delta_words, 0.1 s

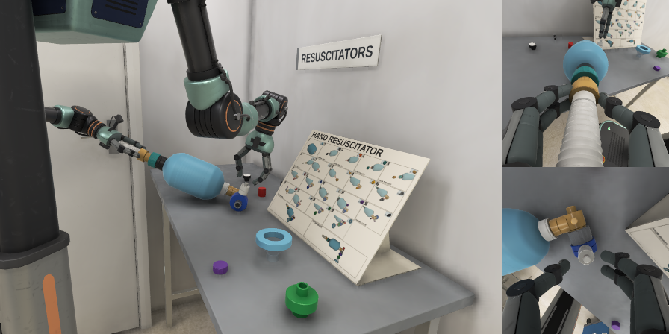R 5 279 948, -27 96 1, 90 26 -35, 42, tips 0 -30 145, 12 29 146, -12 30 146. L -372 244 1042, 88 46 -10, -5 -11 -99, 32, tips 0 24 144, 12 -25 146, -12 -24 146. Base. Camera 396, 1 25 97, 100 -4 0

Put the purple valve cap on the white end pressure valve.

R right 3 up 1 away 9 tipaway 4 cw 1 tipright 2 open 7t500496500i500503500m500503500 L right 0 tipaway 0 close 15t500462480i500533486m500531486 B500500500
